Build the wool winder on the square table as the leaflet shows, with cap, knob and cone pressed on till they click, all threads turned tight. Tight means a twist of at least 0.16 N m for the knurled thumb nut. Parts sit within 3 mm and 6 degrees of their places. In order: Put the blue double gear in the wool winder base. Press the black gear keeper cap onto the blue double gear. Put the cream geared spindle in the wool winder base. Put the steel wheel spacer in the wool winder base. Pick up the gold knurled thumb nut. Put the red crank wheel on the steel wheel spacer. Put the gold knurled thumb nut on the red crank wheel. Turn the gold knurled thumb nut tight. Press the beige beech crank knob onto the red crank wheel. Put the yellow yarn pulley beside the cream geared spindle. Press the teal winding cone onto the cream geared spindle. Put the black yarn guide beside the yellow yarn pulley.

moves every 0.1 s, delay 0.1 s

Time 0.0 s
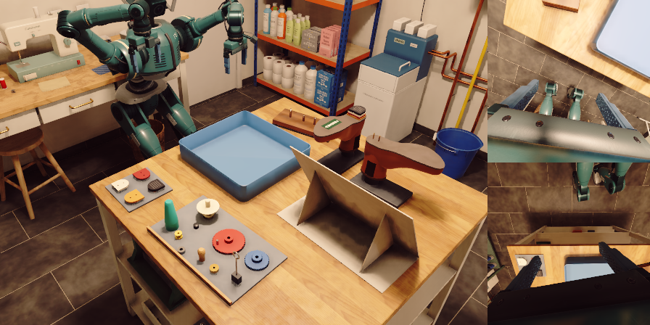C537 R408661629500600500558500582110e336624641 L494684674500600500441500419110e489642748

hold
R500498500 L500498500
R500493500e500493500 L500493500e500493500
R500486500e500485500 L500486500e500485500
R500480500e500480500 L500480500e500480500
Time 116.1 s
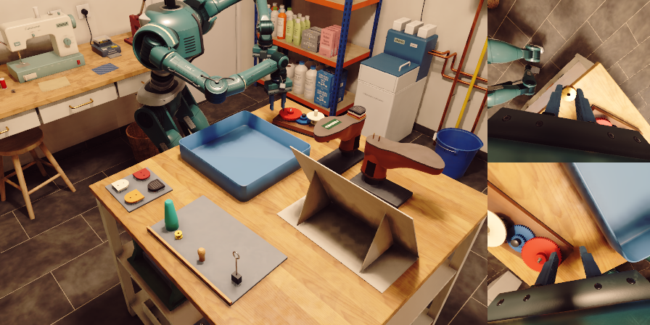C537 R536716640501600500406501466041e475674599 L528706708500600500597500474025e516623777

R456501469e464497460 L521506461500493500500
R456501470 L522507457500492499500
R456500470 L522508456500492499500
R456501470 L523508456500492499500
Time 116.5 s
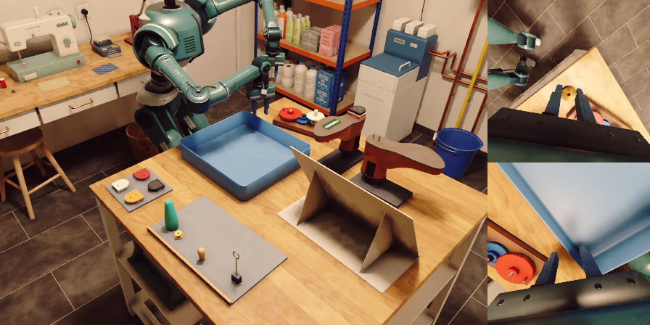C537 R518716627501600500406501466041e459674582 L536709692500600500599500484025e522625760

R457501469 L523507455500492500500
R457501470501499501500 L523507455499492499500
R458500471 L523508456499492499500
R464500475 L522507458500493499500
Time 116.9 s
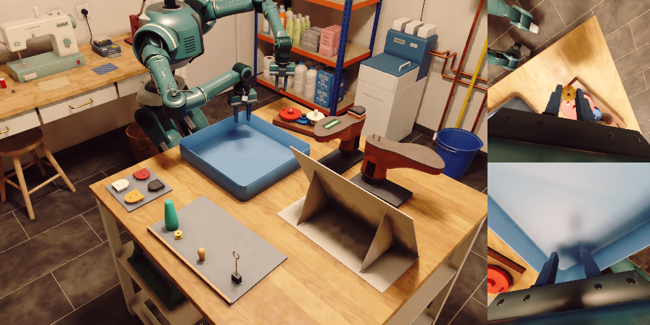C537 R499716614501600500406501466041e439672570 L546712672500600500600500496025e524632740

R473500481 L520506462500493499500
R486500490 L516505471500495499500
R495500497 L511503480499497499500
L507502490499498499500
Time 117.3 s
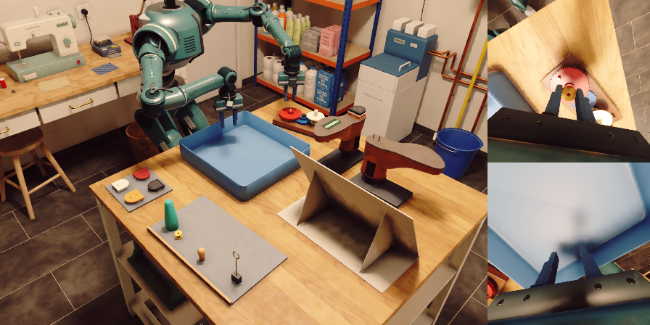C537 R487716606500600501406501465041e424667565 L554715656500600501600500506025e520641720

R500500500499500500500
hold
hold
L500499500
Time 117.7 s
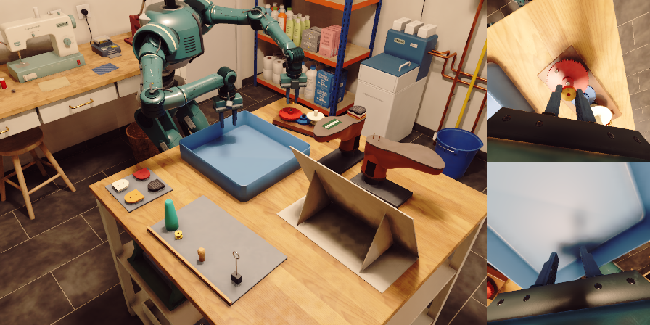C537 R486716606500600500406500465041e424667565 L555716653501600500600499508025e519643717

hold
L500503499
L499509498
L499513498501500501500
L499513499
